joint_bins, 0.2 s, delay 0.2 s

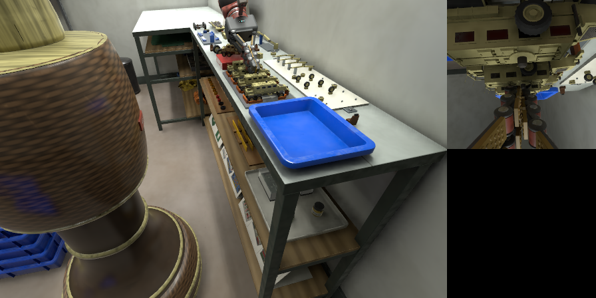R joints -35 42 32 80 -48 75 -20, 528 103 841, 1 -86 -51, 100 0 3, 0. Torso joints 223. Base. Camera 303 -500 1052, 16 77 -62, 97 -23 -4

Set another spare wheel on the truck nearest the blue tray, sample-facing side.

139 132 123 121 122 129 117 41 128 128 128 128
